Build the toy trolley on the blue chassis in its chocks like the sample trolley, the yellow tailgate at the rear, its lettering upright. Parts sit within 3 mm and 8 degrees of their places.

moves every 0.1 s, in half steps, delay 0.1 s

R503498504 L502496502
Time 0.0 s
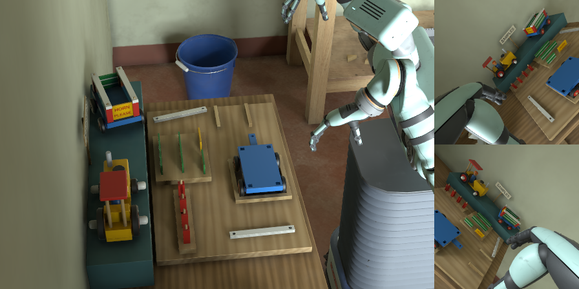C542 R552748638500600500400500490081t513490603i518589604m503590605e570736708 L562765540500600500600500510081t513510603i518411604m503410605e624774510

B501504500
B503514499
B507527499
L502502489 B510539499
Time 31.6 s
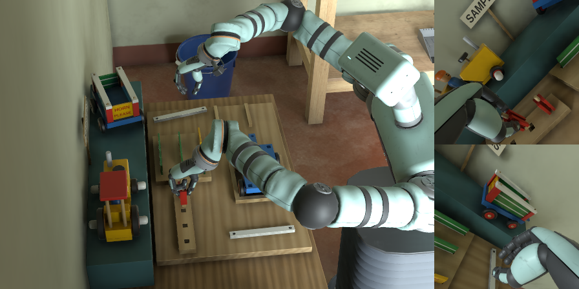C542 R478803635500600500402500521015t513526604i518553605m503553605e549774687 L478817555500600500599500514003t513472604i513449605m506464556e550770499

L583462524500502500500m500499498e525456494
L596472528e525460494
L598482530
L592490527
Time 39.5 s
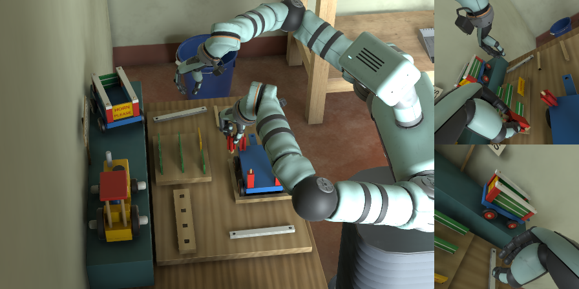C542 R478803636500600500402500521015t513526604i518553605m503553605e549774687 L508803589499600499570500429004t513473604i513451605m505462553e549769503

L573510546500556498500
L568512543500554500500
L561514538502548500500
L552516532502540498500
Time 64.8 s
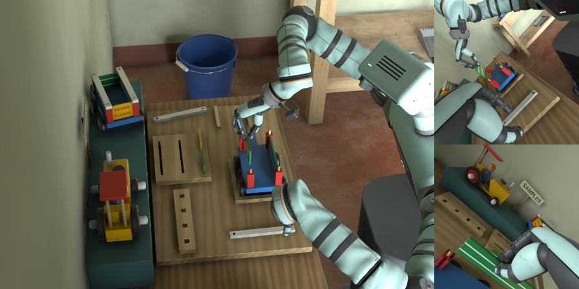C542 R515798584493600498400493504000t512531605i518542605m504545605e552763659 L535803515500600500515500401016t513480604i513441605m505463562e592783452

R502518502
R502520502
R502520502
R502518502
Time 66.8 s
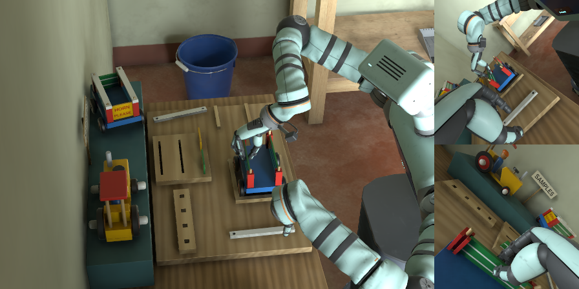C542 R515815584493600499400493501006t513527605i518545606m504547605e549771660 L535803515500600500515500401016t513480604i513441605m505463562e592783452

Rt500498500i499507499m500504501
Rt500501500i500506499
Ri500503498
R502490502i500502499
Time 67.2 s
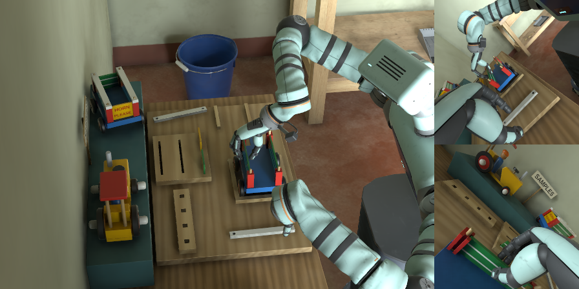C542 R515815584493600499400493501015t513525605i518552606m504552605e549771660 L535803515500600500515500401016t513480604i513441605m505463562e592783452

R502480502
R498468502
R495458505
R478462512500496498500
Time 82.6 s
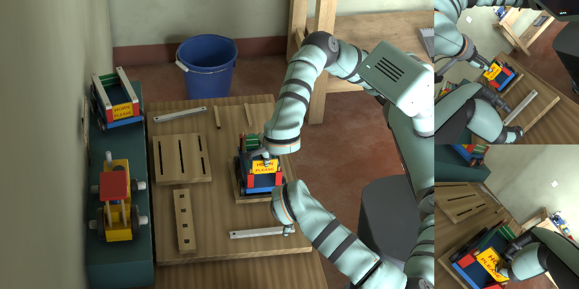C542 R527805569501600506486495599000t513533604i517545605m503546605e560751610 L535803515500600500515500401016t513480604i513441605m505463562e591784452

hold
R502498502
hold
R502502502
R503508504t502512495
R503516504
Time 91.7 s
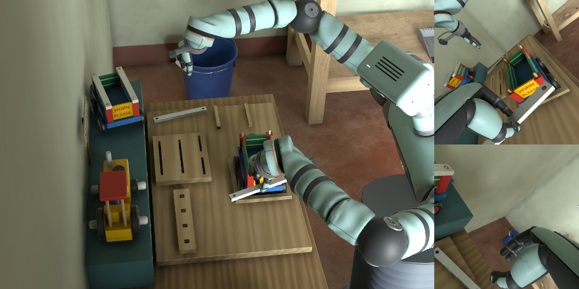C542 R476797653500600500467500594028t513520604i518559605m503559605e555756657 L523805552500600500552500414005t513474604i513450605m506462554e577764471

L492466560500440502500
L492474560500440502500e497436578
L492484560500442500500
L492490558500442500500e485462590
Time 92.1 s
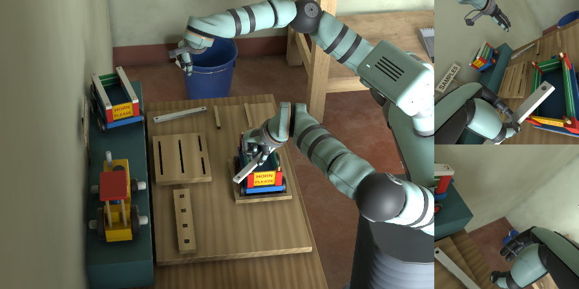C542 R476797653500600500467500594028t513520604i518559605m503559605e555756657 L520799565500600500584499446005t513474604i513450605m506462553e576749485

L490498559500440502500e475484590
L489506555500442502500e475494592
L492510550500448502500e478500587
L495514543500456502500e481504576
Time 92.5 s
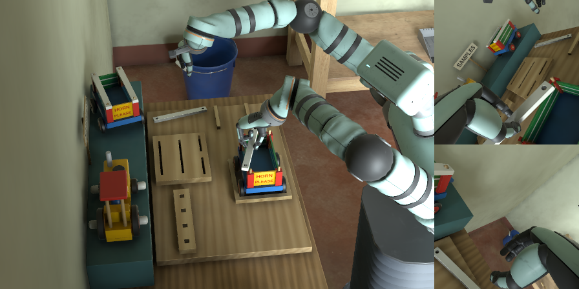C542 R476797653500600500467500594028t513520604i518559605m503559605e555757657 L517799578500600499599500488005t513474604i513450605m506462553e573743505

L498520533500466500500e480512560
L499522520502478500500e482518540
L500520510502488500500e487516520
L500510502
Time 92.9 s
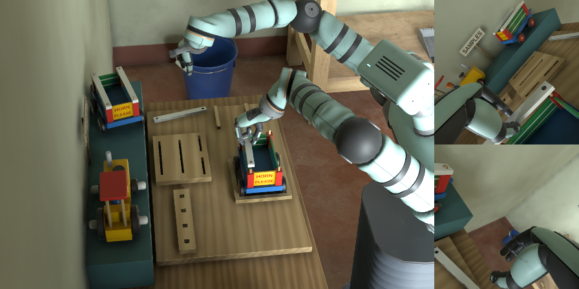C542 R476797653500600500467500594028t513520604i518559605m503559605e555756657 L516804585501600499599500511005t513474604i513450605m506462553e570744519

L504500499500500502500
L506498497
hold
hold
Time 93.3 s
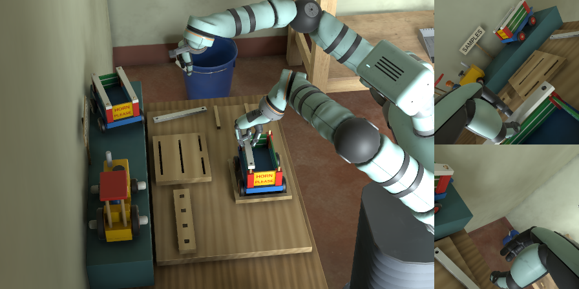C542 R476797653500600500467500594028t513520604i518559605m503559605e556756657 L516805585500600500599500512005t513474604i513450605m506462553e570745520

hold
hold
R504496497 L501496496
hold
hold
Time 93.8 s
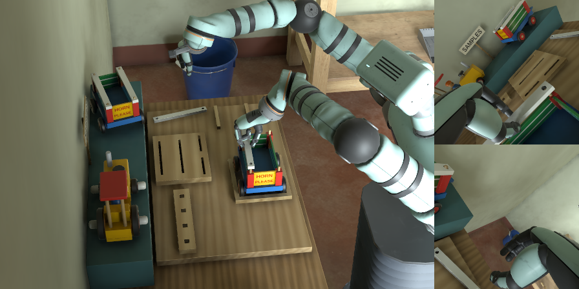C542 R476797653500600500467500594028t513520604i518559605m503559605e555757657 L516805585500600499599500511005t513474604i513450605m506462553e570745520

hold
L502498500500498500500
L500500500502496498500
L500504500
L502506500500498500500
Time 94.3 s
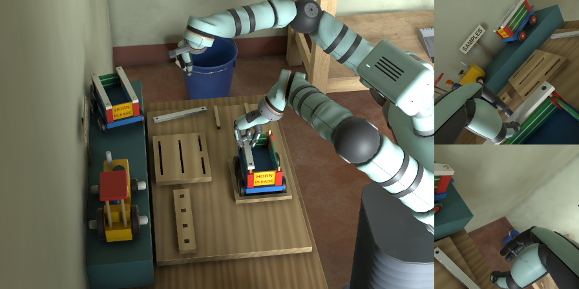C542 R476797653500600500467500594028t513520604i518559605m503559605e555757657 L516805585501600500599499513005t513474604i513450605m506462553e569745520

L504512497
L504514497
L502508498
hold
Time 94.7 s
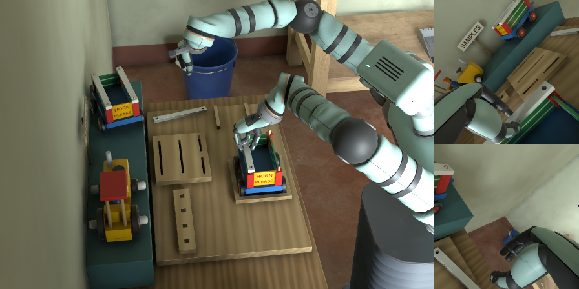C542 R476797653500600500467500594028t513520604i518559605m503559605e555757657 L516809585501600500599499514005t513474604i513450605m506462553e569746521

hold
hold
Lt502486496i502512496
hold
L502500498
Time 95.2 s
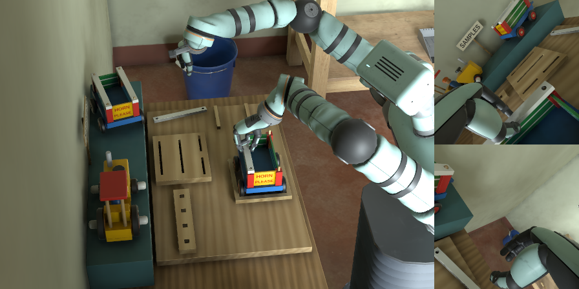C542 R476797653500600500467500594028t513520604i518559605m503559605e555756657 L516809585501600500599499514005t513473604i513450605m506462553e568746521

L502504498t502490497i502510497
L504506499t500497499i500504499
L504504499t500501500i500500499
Lt500502500i500499500
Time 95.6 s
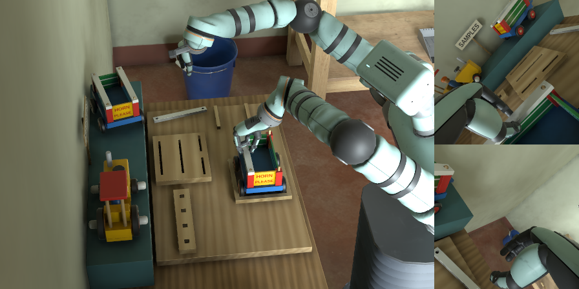C542 R476797653500600500467500594028t513520604i518559605m503559605e555757657 L516810585501600500599499514006t513474604i513449606m506462553e568747521

Lt500502500i500498500
Lt500502500i500498500
Lt500505500i500494500m500500501
Lt500505500i500493500m500499503
Lm500500504
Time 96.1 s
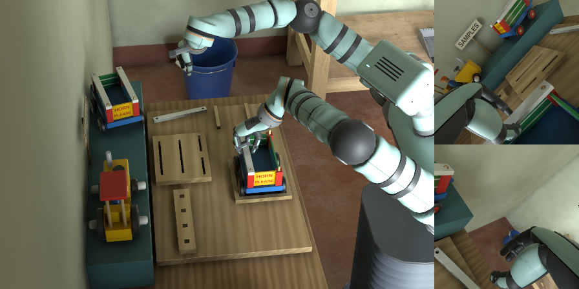C542 R476797653500600500467500594028t513520604i518559605m503559605e555757657 L516811585501600500599499514011t513477605i513446605m506462553e568747521

Lm500500505
L502496498m500500504
L502488498t500506500i500495500m500501504
L503476495t500511500i500489500m500501503
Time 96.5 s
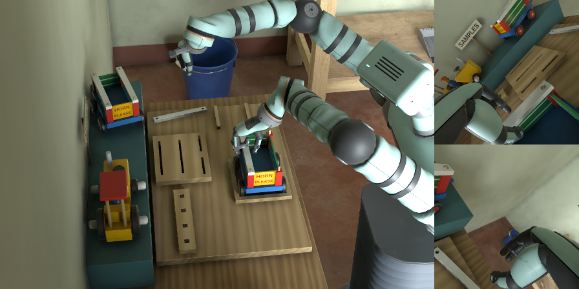C542 R476797653500600500467500594028t513520604i518559605m503559605e555756657 L516811585501600500599499514017t513481605i513440606m506462558e568747521

L506462479t500515500i500485500m500501503
L508452454
R502502498 L514450429
R499514496 L517454408e514502406
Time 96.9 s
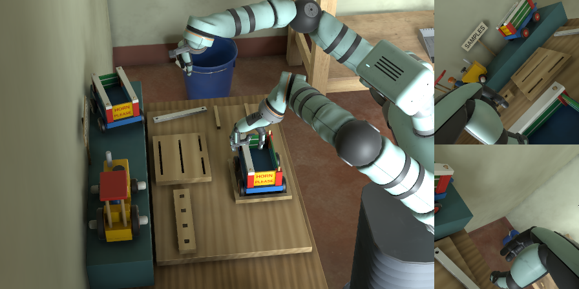C542 R476797653500600500467500594028t513520604i518559605m503559605e555756657 L516804580501600500599499514037t513494605i513426606m506463562e571744516

R497532496 L517462396500502500500e517512396
R493552497 L516468394e528512402
R489566498 L519470397
R487574498 L517474400e530528412
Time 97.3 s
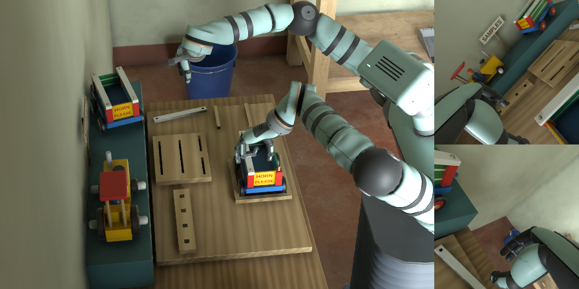C542 R474805652500600500467500594028t513520604i518559605m503559605e554760658 L520795558500600501599500513040t513497605i513425606m506463562e577744494

R489568498 L515478410e525534423
R492558499 L513482423
R494546499 L512486437
R496536501500498500500 L512488451
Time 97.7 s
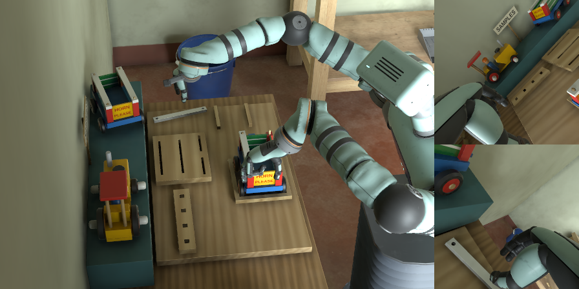C542 R471820652500600500467500594028t513520604i518559605m503559605e550768658 L523791538500600501599500513041t513497605i513425606m506463562e585749476

R498524500 L508490466
R498512500 L505494481
R500506500 L503496491
hold
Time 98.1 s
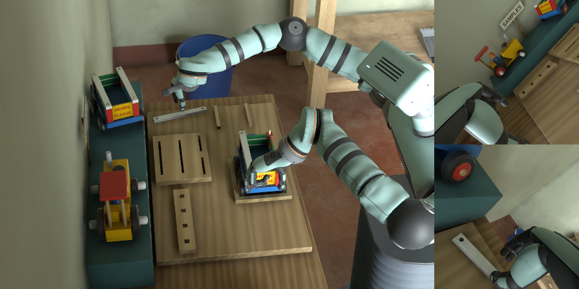C542 R470827652500600500466500594028t513520604i518559605m503559605e548771658 L524789530500600501599500513041t513497605i513425606m506463562e589752470

hold
hold
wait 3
L504496501
hold
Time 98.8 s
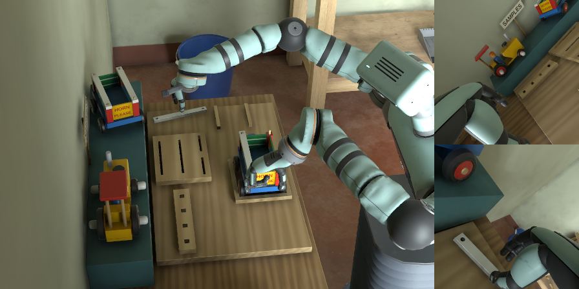C542 R470827652500600500466500594028t513520604i518559605m503559605e548771658 L524789530501600500599499513041t513497605i513425606m506463562e589752470

L502498502
hold
hold
R504504501
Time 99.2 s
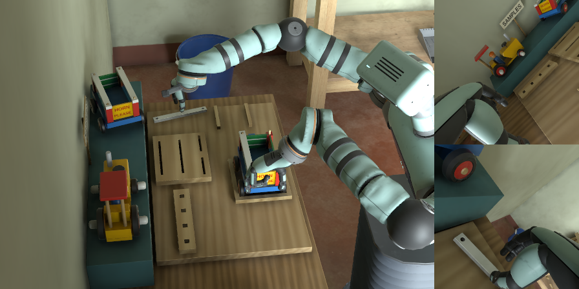C542 R470827652500600500466500594028t513520604i518559605m503559605e548771658 L524789530501600500599499513041t513497605i513425606m506463562e589752470

R504512501
R502520500
R502528500
R504524501
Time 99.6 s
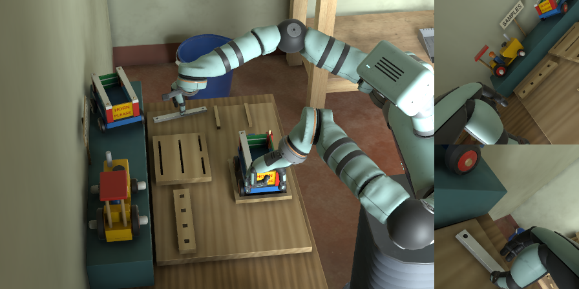C542 R470831652500600500466500594028t513520604i518559605m503559605e547773658 L524789530501600500599499513041t513497605i513425606m506463562e589752470

R504512499
R504504499
hold
hold
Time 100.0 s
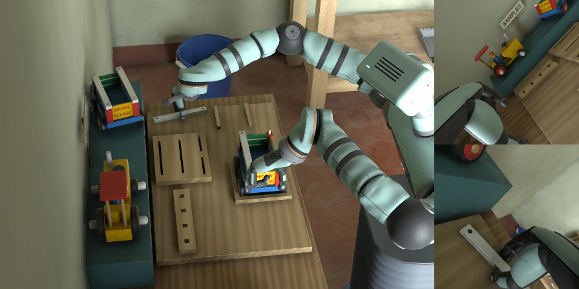C542 R470835652500600500466500594028t513520604i518559605m503559605e547775658 L524789530501600500599499513041t513497605i513425606m506463562e589752470

Rt500501500i500498500m500499500
Rt500504500i500495500m500495500
hold
Ri500495500m500495500
Rt500503500i500495500m500495500
Ri500495500m500495500
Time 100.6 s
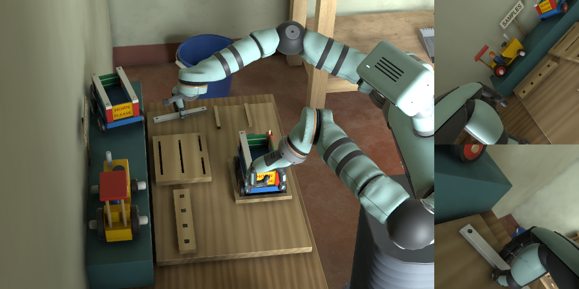C542 R470835652500600500466500594019t513523604i518555605m503555605e547775659 L524789530501600500599499513041t513497605i513425606m506463562e589752470

Rt500503501i500495500m500495500
Rt500503501i500494500m500495500
Rt500501500i500498500m500499500
Rt500507498i500496498m500499499
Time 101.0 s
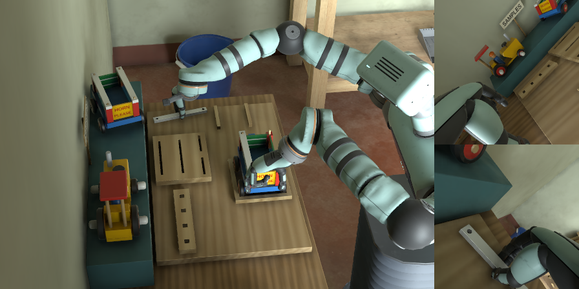C542 R470835652500600500466500594014t513524605i518550606m503550606e547775659 L524789530501600500599499513041t513497605i513425606m506463562e589752470

R502498500t501512496i499493497m500497498
Rt501514495i499492496
Rt501515496i499490497m501494498
R504490499t501514496
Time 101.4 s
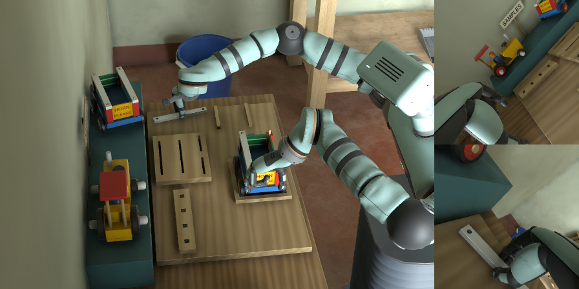C542 R470835652500600500466500594012t513526604i517549605m503550605e547775658 L524789530501600500599499513041t513497605i513425606m506463562e589752470

R504482499
R509470494500498500500
R518458487500492500500e509484507
R532448472500482500500e519472517
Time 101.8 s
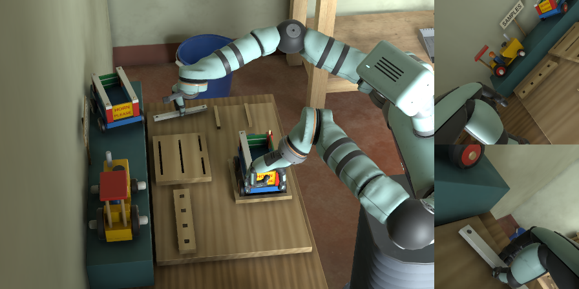C542 R471832651500600500465500594011t513526604i517549606m504549606e548773659 L524789530501600500599499513041t513497605i513425606m506463562e589752470

R544444458500474500500e523464518
R554446446500468500500
R563448439500464500500
R568452434500462500500
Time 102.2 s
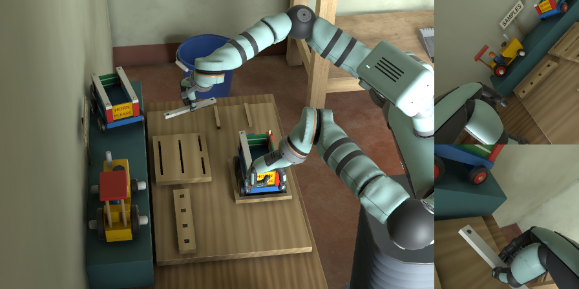C542 R479821642500600500448500586011t513526604i517549606m504549606e554764664 L524789530501600500599499513041t513497605i513425606m506463562e589752470

R569458431500460498500
R569462431500458498500
R569464429500458498500
R569466429500458498500
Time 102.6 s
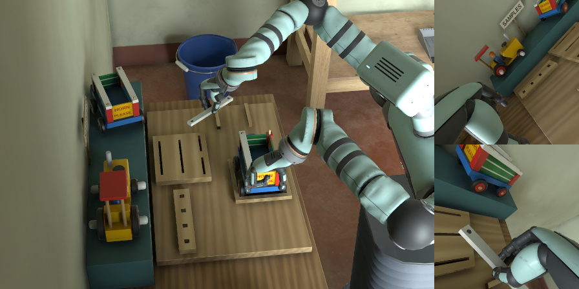C542 R494812627499600501425499566011t513526604i517549606m504549606e561757669 L524789530501600500599499513041t513497605i513425606m506463562e589752470

R571470429498456498500
R573472427498456498500
R573476427500458498500
R571480427500458498500
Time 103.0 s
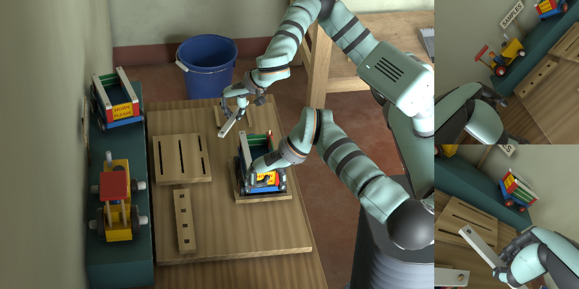C542 R510805611499600500407499538011t513526604i517549606m504549606e565753670 L524789530501600500599499513041t513497605i513425606m506463562e589752470

R571482427499456496500
R568488434499458496500
R561494441498464498500
R548500451498472498500
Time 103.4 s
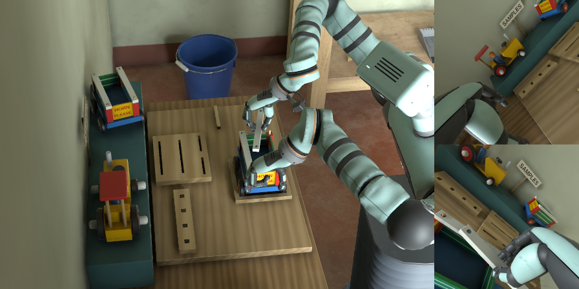C542 R525802596500600501400500506011t513526604i517549606m504549606e566750667 L524789530501600500599499513041t513497605i513425606m506463562e589752470

R536508463500478498500
R525512478500486498500
R512510490498492500500
R506504497
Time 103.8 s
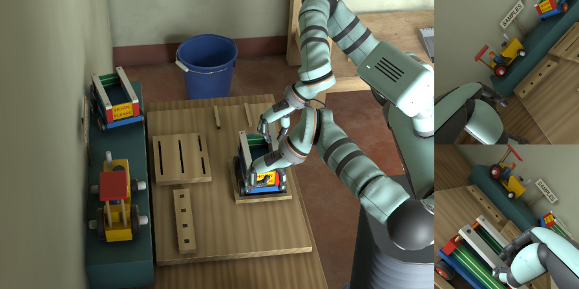C542 R533804588501600501401501490011t513526604i517549606m504549606e564750664 L524789530501600500599499513041t513497605i513425606m506463562e589752470

R504500499
hold
hold
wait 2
R500498502
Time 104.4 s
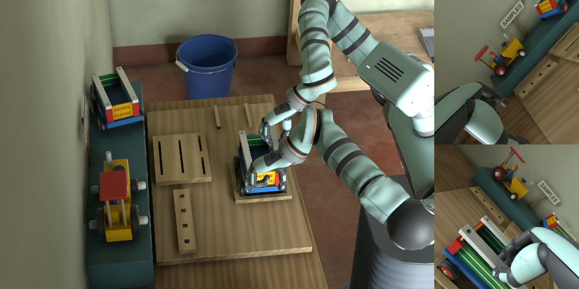C542 R533805587500600500401500488011t513526604i517549606m504549606e564750664 L524789530501600500599499513041t513497605i513425606m506463562e589752470

hold
hold
R500498502498498502500
R498500502498496502500
R500504502498498502500
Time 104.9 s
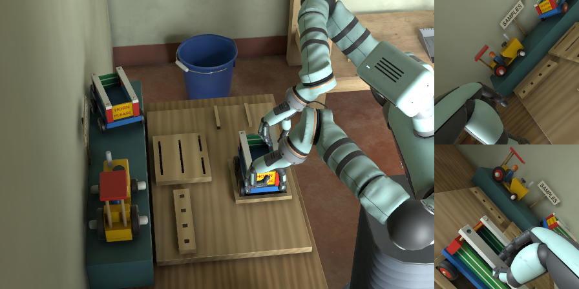C542 R533805587499600499401499487011t513526604i517549606m504549606e564751665 L524789530501600500599499513041t513497605i513425606m506463562e589752470

R502506502
R502510502
R502514502
R502510500
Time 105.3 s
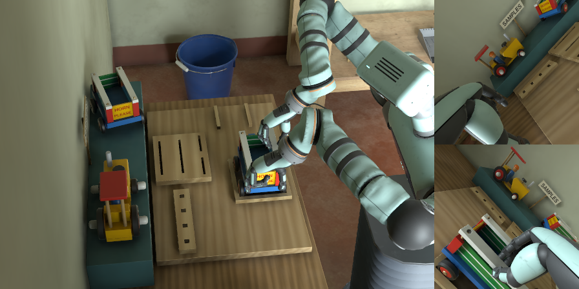C542 R533808587499600499401499486011t513526604i517549606m504549606e563752665 L524789530501600500599499513041t513497605i513425606m506463562e589752470

R502502500500498500500
hold
hold
R502500502
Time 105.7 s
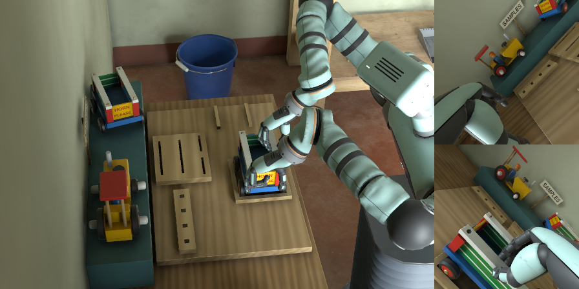C542 R533809587499600499401499486011t513526604i517549606m504549606e563752665 L524789530501600500599499513041t513497605i513425606m506463562e589752470

R502504502t501511497i500493498m500496499
R502504500t500504499i500498499m500499499
R502502500t500499500i500501500m500501500
Rt500499500
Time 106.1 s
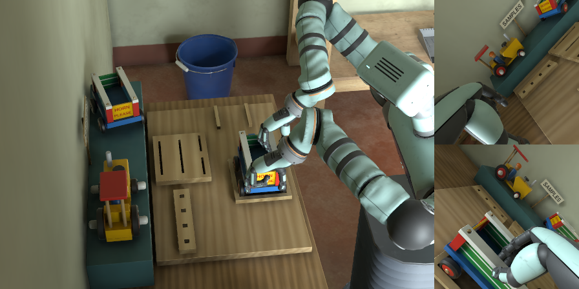C542 R533810587499600499401499486013t513525605i518550606m504550606e562753665 L524789530501600500599499513041t513497605i513425606m506463562e589752470

Rt500498500i500502500m500502500
Rt500498500i500502500m500503500
Rt500495500i500507500m500507500
Rt500494500i500509500m500508500
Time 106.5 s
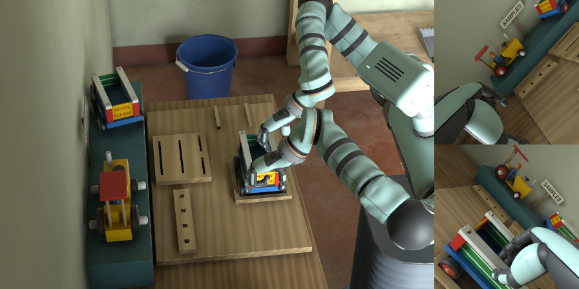C542 R533810587499600499401499486018t513523605i518552606m504553606e562753665 L524789530501600500599499513041t513497605i513425606m506463562e589752470

Rt500497500i500507500
hold
hold
R502490502
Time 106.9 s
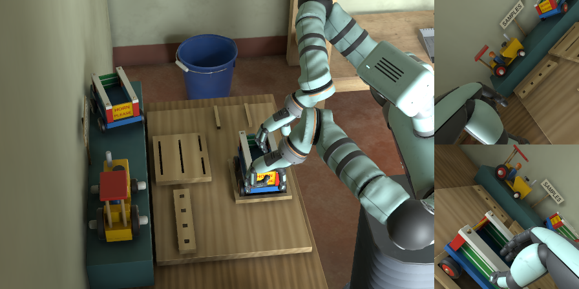C542 R533810587499600499401499486029t513519605i518560606m504560606e562753665 L524789530501600500599499513041t513497605i513425606m506463562e589752470

R500478502
R496462515500504500500
R494448534500510500500i500499500
R488444559500516500500t500495500i500505500m500505500
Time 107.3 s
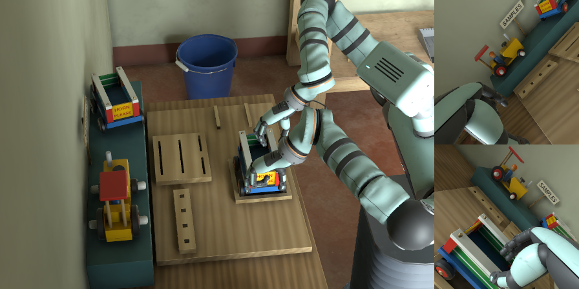C542 R532805590499600499401499488029t513519605i518560606m504560606e564752667 L524789530501600500599499513041t513497605i513425606m506463562e589752470

R481446580502522500500t500489500i500510500m500511500
R479454591502524500500 L502496502
R477460591502524500500i500506499m500506499e528518548
R480468583502524500500
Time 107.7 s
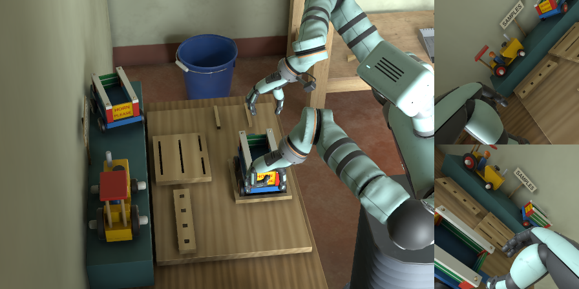C542 R527794607499600499400499504047t513510605i518569606m504570606e573752677 L524789530501600500599499513041t513497605i513425606m506463562e589752470

R482474572502520500500
R485480557502516500500
R489484544502514500500e503514516
R493490532502510500500e498514511
